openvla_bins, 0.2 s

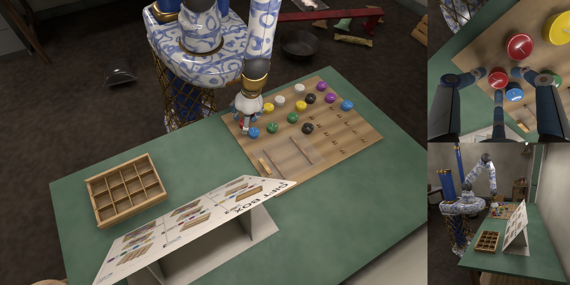R 110 -72 866, 0 53 85, 80 51 -32, 51, tips 0 -34 147, 29 16 147, -29 17 147. Base. Camera 1511, 0 -52 -85

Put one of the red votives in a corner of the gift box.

128 128 128 128 128 128 74 128 133 128 124 126 128 132 126 128 128 128 128
